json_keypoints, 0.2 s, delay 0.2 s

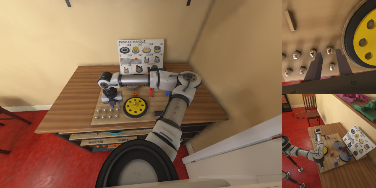R 605 132 57, 0 -1 -100, 8 -100 1, 30. Base. Head -4 49. Camera 248 -5 575, 66 -5 -75, -7 -100 0
{"arm": {"points": [605.1, 133.6, 177.1, 602.6, 157.2, 56.9, 606.5, 107.1, 57.4]}, "base": [0.0, 0.0, 0.000], "head": [-0.071, 0.848]}

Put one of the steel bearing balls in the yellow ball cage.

{"arm": {"points": [604.6, 131.9, 175.4, 602.5, 154.4, 55.4, 606.0, 109.3, 55.4]}, "base": [0.2, 0.0, 0.000]}
